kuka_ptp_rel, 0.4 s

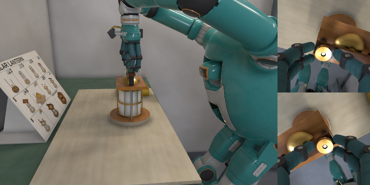R joints 131 53 -85 95 -67 90 7, 488 -71 247, 0 0 -100, -47 -88 0, 31, tips 0 -25 146, 12 23 146, -12 24 147. L joints 130 53 -82 95 -68 91 -5, 487 64 247, 0 0 -100, 26 -97 0, 31, tips 0 25 145, 12 -23 147, -12 -23 146. Torso joints 410. Base. Camera 549 830 403, -11 -94 -31, -99 11 1

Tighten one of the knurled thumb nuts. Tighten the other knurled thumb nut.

R: PTP_REL {A1 -3.54, A2 -0.35, A3 5.63, A4 0.54, A5 -2.83, A6 3.40, A7 -48.52}
L: PTP_REL {A1 3.74, A2 0.46, A3 -5.26, A4 0.14, A5 2.58, A6 -3.16, A7 48.68}
L: GRIP(30.8)
